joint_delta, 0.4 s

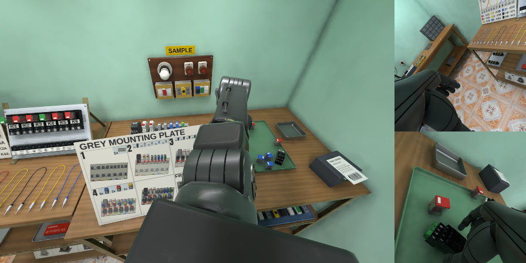R joints -19 92 -68 39 -42 70 -55, -9 -759 840, 0 0 -100, -97 24 0, 27, tips 13 12 104, 13 67 106, 5 36 62, -8 34 56, -18 33 50. L joints 140 61 -122 114 88 -68 52, 507 256 1161, 0 0 -100, -100 0 0, 81, tips 13 10 103, 18 -89 104, 3 -90 105, -11 -90 102, -24 -88 86. Torso joints 727. Base. Head -75 43. Camera 73 -82 1403, 19 -71 -68, -97 -26 0

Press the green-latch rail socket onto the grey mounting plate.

R505491507491488503504499t500500500i500500500m500500500r500500500l500500500 B500500500
